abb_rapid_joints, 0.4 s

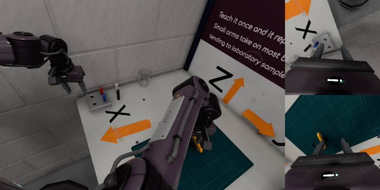R joints -18 145 -4 79 -70 50 80, 457 -542 873, 2 -10 -100, -29 95 -10, 56. L joints 159 -3 -136 86 -35 66 -154, 486 -28 933, 10 -6 -99, -29 95 -8, 57. Torso joints 436. Camera 149 -392 1378, 68 14 -72, 29 -95 9
T_ROB_R: MoveAbsJ [-18.0,144.6,-3.8,78.8,-69.6,50.2,80.4], vmax, fine, tool0;
T_ROB_R: g_MoveTo 55.6;
T_ROB_L: MoveAbsJ [159.2,-3.1,-136.3,86.2,-34.8,65.6,-154.4], vmax, fine, tool0;
T_ROB_L: g_MoveTo 57.0;
Set_torso [436.3];

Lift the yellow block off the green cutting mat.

T_ROB_R: MoveAbsJ [-30.3,144.1,0.1,64.0,-69.1,48.4,64.6], vmax, fine, tool0;
T_ROB_R: g_MoveTo 38.0;
T_ROB_L: MoveAbsJ [160.3,-0.2,-130.5,91.1,-39.3,59.2,-143.0], vmax, fine, tool0;
T_ROB_L: g_MoveTo 38.4;
